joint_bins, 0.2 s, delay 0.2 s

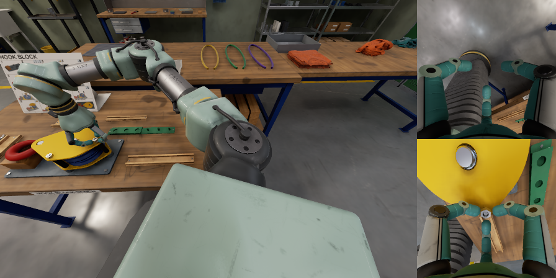R joints 99 42 -101 84 -115 103 -53, 561 -275 931, 0 0 -100, -46 -89 0, 25, tips 0 -21 132, 18 10 132, -18 10 132. L joints 130 68 -115 106 -115 122 -1, 415 410 1055, 0 0 -100, 100 9 0, 57, tips 0 36 138, 32 -18 138, -32 -18 138. Torso joints 323. Base. Head -73 50. Camera 48 -73 1353, 18 -61 -77, -96 -29 0

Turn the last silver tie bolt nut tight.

133 127 120 126 135 122 46 46 128 128 128 128 128 128 128 128 128 128 128 128 128 128 128 128 102 128 128 128 128 128 128 128 128 128 128 128 128 128 128 128
